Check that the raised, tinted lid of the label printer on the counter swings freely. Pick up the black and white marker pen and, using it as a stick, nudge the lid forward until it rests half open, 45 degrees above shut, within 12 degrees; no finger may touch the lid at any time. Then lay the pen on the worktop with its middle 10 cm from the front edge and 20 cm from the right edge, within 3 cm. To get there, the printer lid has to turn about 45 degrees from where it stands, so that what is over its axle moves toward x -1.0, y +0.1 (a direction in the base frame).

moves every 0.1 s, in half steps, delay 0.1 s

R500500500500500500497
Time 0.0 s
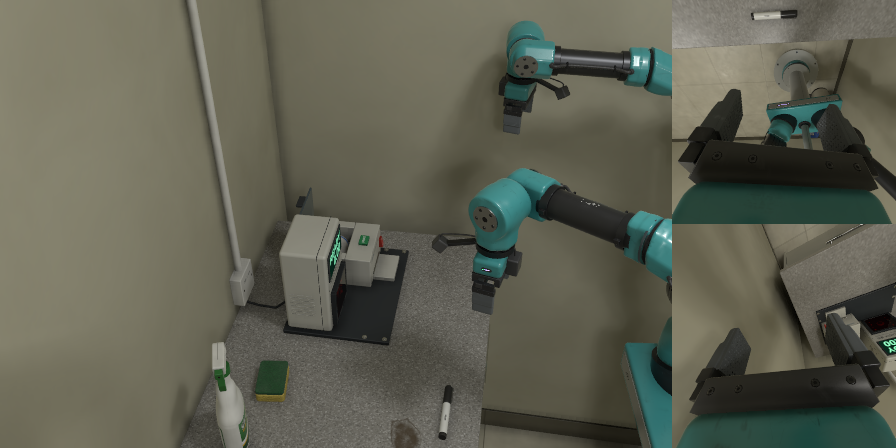C538 R594744656500600500456500410094 L559755524500600501544499590094

R496506493498502499500
R491514479496506499496
R485526458493512496500
R478540438489518495497
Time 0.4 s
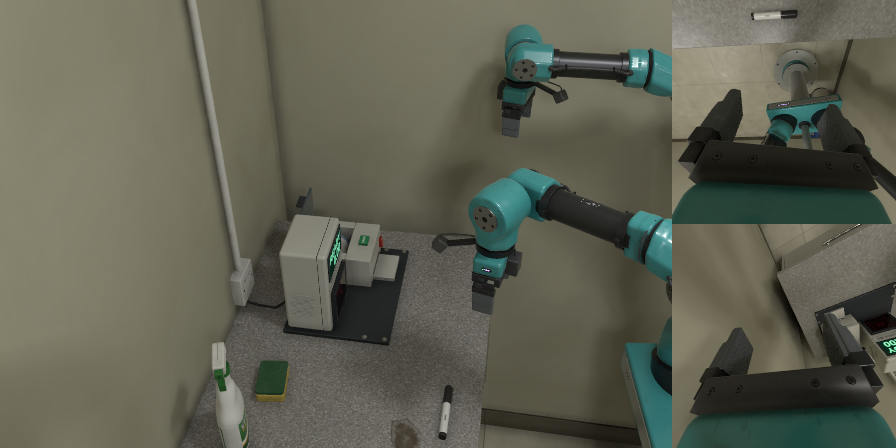C538 R593746652501600498453499412088 L559755524500600501544499590094

R469552425485522494500
R466558414484524491496
R463560409482526491500
R465558409483526493497
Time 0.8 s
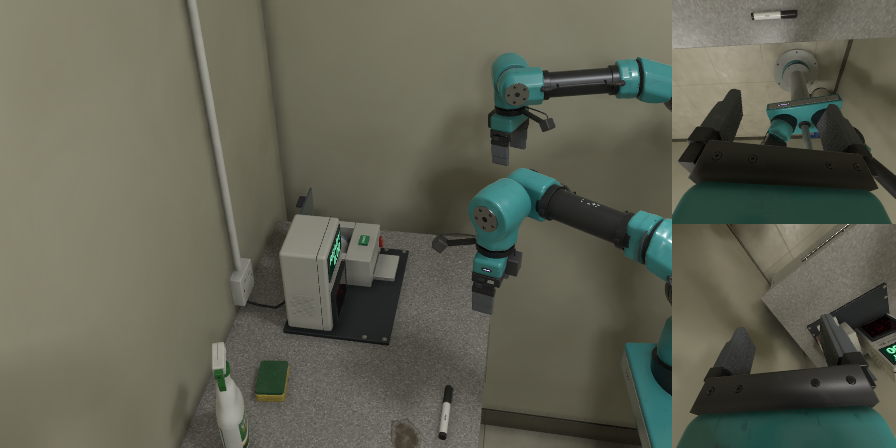C538 R587756638505599489441494420081 L559755524500600501544499590094

R465558411483526493500
R463560409481526493497
R463558411481526493500
R463558411483526493497
